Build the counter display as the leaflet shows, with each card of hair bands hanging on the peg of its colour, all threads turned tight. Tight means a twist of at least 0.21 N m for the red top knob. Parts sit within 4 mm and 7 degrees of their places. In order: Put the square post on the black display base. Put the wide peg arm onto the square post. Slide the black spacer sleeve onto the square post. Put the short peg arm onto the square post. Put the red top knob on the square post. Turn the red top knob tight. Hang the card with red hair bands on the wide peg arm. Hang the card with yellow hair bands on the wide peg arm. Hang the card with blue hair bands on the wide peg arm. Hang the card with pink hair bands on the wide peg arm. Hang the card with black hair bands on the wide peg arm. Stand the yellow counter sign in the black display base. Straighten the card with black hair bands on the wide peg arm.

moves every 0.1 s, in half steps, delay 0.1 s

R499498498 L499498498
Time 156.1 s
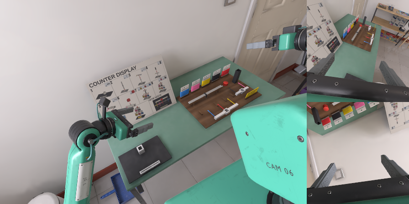C547 R594586395459549577409481463110e673631341 L475620345568545558567493426110e416664256

L490496498500498500500
L476492495503494501500
R500498496 L449488494503486501500
L422482491505480502500
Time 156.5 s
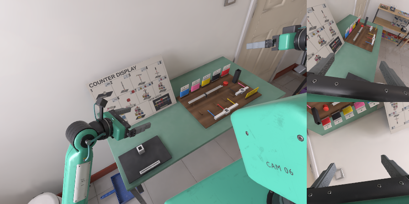C547 R594586395459549577409481463110e673631341 L472619345566545560569494428110e415664255

L393476482506472504500e475486443
L372470473507466506500e474482431
L358466460507462506500e477480418
L350464448507460506500e483482413
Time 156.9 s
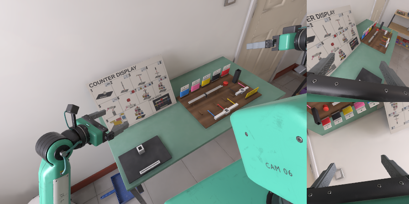C547 R593586395459549577409481463110e673631341 L448613341550544575583499445110e410661243

L356464437508460508500e491486416
L368464429506460508500e500492426
L384468427506464508500e506496440
L404474431503470507500e510500454
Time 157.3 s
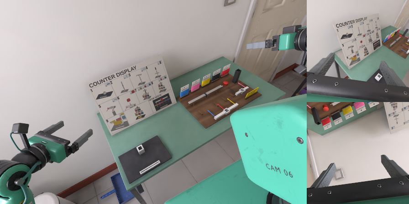C547 R593585395459549577409481463110e672631341 L418606327524541588596506471110e408658225

L430480446502476505500
L455486463502484504500
L478494479501492502500
hold
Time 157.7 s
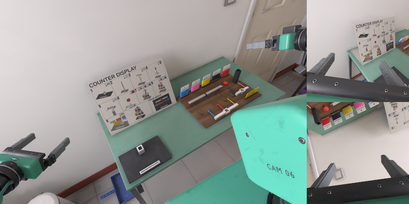C547 R593586395459549577409481463110e672631341 L405602317510540591598510485110e410658217

hold
L501498497
hold
B498500500
B489500500
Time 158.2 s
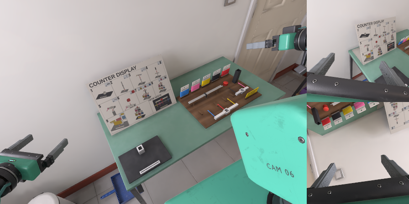C547 R593586395459549577409481463110e672631341 L404602316509540591599510486110e410658217

B474500500
B460500500
B453500500
B455500500
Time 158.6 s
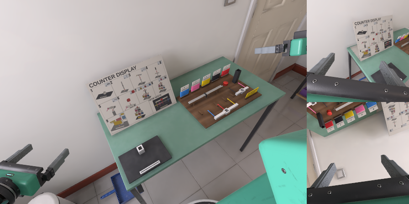C547 R599585383459549577409481463110e676631332 L409602305509540591599510486110e414658208

B464500500
B480500500
hold
hold
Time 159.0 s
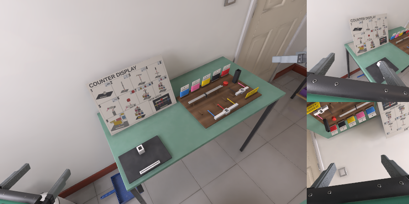C547 R604585371459549577409481463110e683631318 L415601292509540591598510486110e420658194

hold
hold
hold
hold
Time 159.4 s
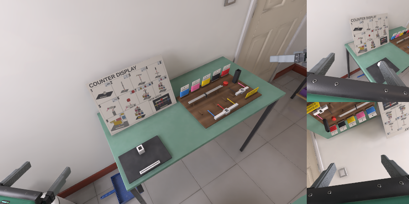C547 R604585372459549577409481463110e683631318 L414602294509540591599510486110e420658194

hold
hold
hold
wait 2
R495502498500496500500
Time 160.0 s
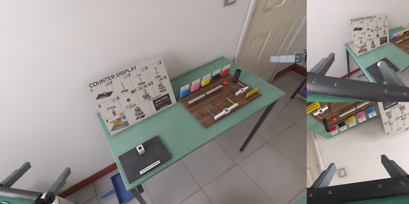C547 R604586372459549577409481463110e683631318 L414602294509540591599510486110e420658194

R488504497497492499500
R479508496496486500500
R469512494496480500500e504494498
R462516493494476501500e505492498
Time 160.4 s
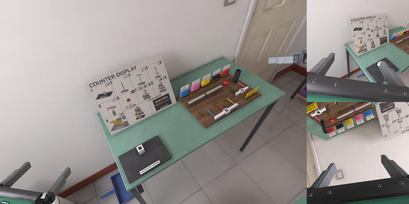C547 R601587372455551573411481458110e682631318 L414602294509540591599510486110e420658194

R456516489492472501500e503492501
R450516485490466502500e503494501
R444518481489462505500e503494501
R442518478487460510500e503494501
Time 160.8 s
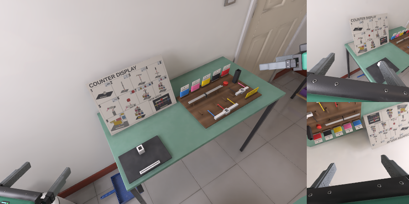C547 R593590370443554562420478445110e683629318 L414602294509540591599510486110e420658194

R440516474486460513500e503494501
R440512474484458518500e503492501
R440506474482460523500e504492500
R444502477481462530500e503490501
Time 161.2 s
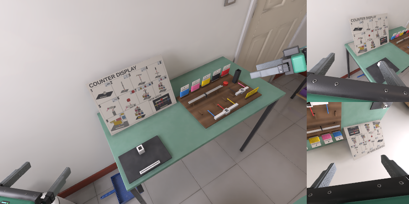C547 R578594365421553533445464425110e684627318 L414602294509540591599510486110e420658194

R449494483480468535500e503488501
R456488495478474538500e504490500
R465482511475482542500e504490500
R473480532470494546500e503490501
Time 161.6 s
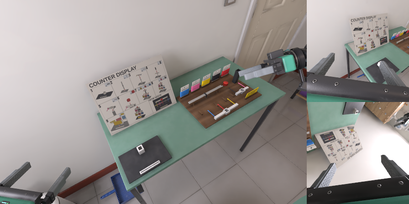C547 R567594362406534505475442422110e685625319 L414602294509540591599510486110e420658194

R480480555466506548500e503492501
R491480578460518548500e501494502
R503482606450528550500e496500506
R516484631436538553500e490508511
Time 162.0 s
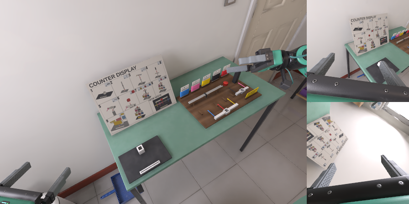C547 R562590374400501503497420440110e686622319 L414602294509540591599510486110e420658194

R527490650421544555500e483516516
R537498657410544559500e475520522
R542508654403542563500
R540522644397536568500
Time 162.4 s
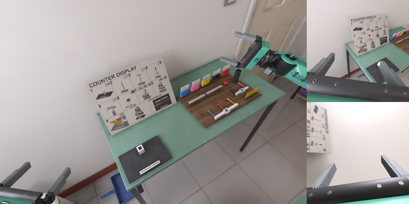C547 R567588405412474541524403489110e683625322 L414602294509540591599510486110e420658194

R533538630394532571500
R522556613395530573500e449524542
R512570595395530573500e445518544
R503586575394530571500e443512545
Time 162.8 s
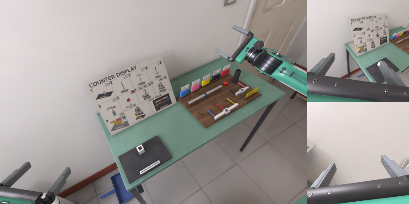C547 R574598434440484578570442542110e673630330 L414602294509540591599510486110e420658194

R495598553395530568500e447506543
R491606528395532564500e451500542
R490606507396532557500e455494537
R492600486397534550500e462488532
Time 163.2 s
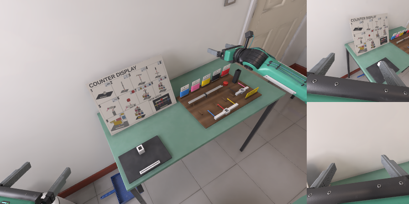C547 R574619447458526587590521538110e663632339 L414602294509540591599510486110e420658194

R495590469403534543500e469484529
R498576457409532536500e476482524
R503558448414528529500e482482519
R505542443421526524500e485484515
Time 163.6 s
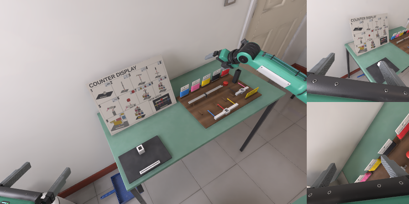C547 R572639441461568562579559484110e657629344 L414602294509540591599510486110e420658194

R504528439428524521500e487486515
R502516440433522517500e489484514
R502504440436518513500e489482514
R504494444442514513500e490486511
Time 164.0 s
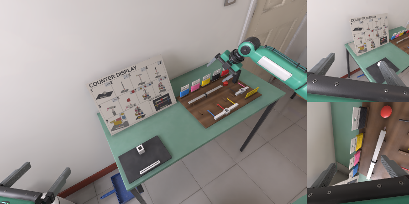C547 R573646429457587526562549439110e655625347 L414602294509540591599510486110e420658194

R503488446449512509500e491490509
R503484453455510507500e491490509
R505482456460508504500e490490511
R505482463464506503500e492492508
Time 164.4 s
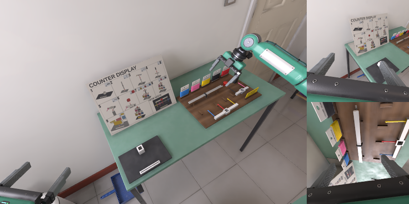C547 R573644418452588496552525418110e654622348 L414602294509540591599510486110e421658194

R504482470470504502500e492490508
R505484476477502503500
R504486479484502503500
R502490486489502500500
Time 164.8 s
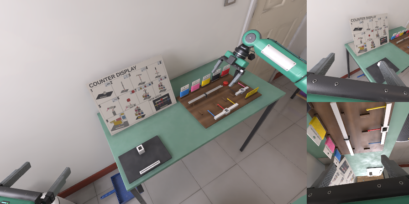C547 R574641411450584478549506413110e653621349 L414602294509540591599510486110e420658194

R501492493494500501500
hold
R501498497
R501498497500500500500
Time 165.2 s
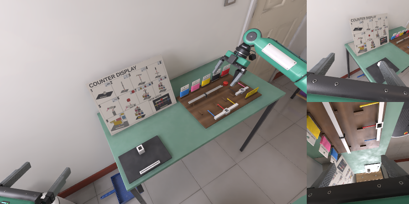C547 R574640409449582474548502412110e653621350 L414602294509540591599510486110e420658194

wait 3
R501498497
hold
R501496497
hold
R501498497
